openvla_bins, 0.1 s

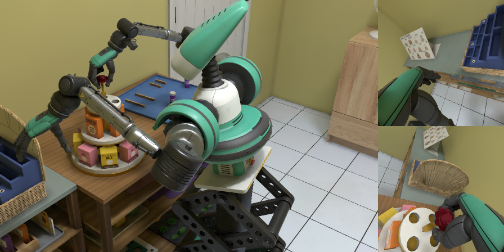R -315 -153 1557, -6 86 51, -89 19 -42, 17, tips 16 30 123, 24 65 125, 6 60 124, -10 43 56, -22 42 51. L -392 68 1161, -1 86 51, 99 -7 14, 96, tips 15 12 123, 21 -106 124, 4 -106 125, -13 -107 122, -28 -104 102. Base. Camera 1753, 2 -86 -52

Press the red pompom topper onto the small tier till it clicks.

128 130 129 128 128 128 7 127 128 127 127 127 128 128 127 127 128 128 128 128 128 128 128 128 128 128 128 128 255 128 128 128 128 128 128 128 128 128 128 128 128 128 128 128 128 128 128
